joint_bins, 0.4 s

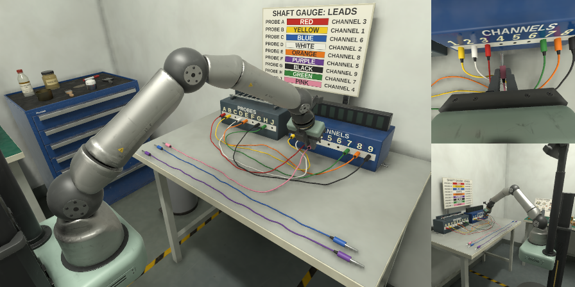R joints 21 46 1 74 17 34 -33, 740 -225 77, 49 0 -87, 0 -100 0, 12. Torso joints 410. Base. Camera -68 -597 557, 60 64 -47, 70 -71 -7

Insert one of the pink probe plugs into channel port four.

124 142 126 109 126 133 133 0 128 128 128 128
